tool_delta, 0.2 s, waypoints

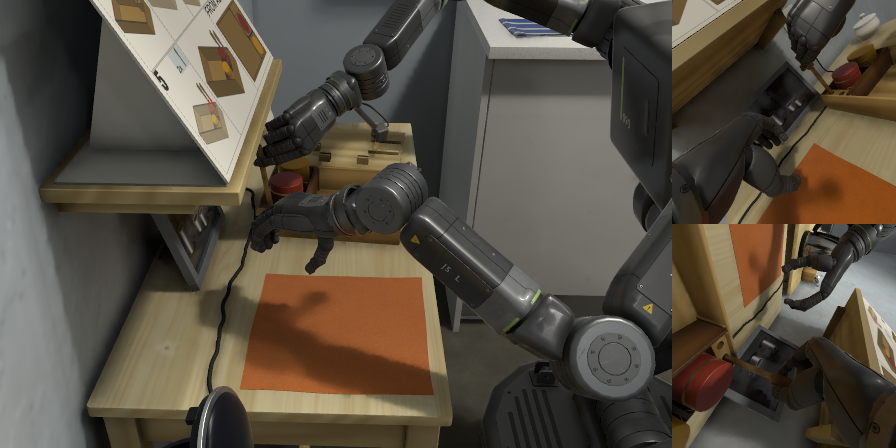R -120 493 993, -87 49 10, -9 4 -100, 7, tips 16 31 125, 16 61 126, 6 45 63, -10 43 56, -22 41 51. L -65 553 802, -29 94 18, 80 34 -50, 55, tips 15 -12 124, 21 -82 125, 4 -82 125, -12 -83 122, -27 -85 109. Base. Camera 641, 0 53 85, 100 0 0

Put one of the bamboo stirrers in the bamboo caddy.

R500500503501500501493t501509498i501490497m500500500r500500500l501499500 L499500501500500500500t500500500i500499500m500500500r500500500 B500500500
